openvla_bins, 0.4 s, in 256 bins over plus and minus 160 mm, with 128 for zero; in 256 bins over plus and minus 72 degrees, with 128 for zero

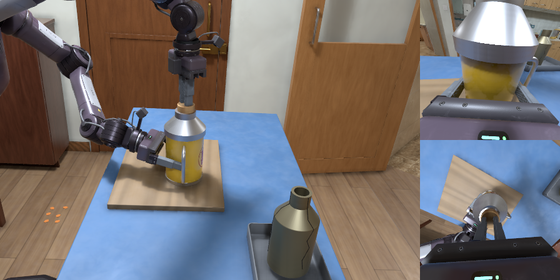R -62 -106 987, -5 89 46, 56 40 -72, 14. L -72 45 1063, 95 30 -3, -17 44 -88, 102. Base. Camera 613, 5 -89 -46

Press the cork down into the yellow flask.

130 106 117 128 128 128 32 129 128 129 128 128 128 213 128 128 128
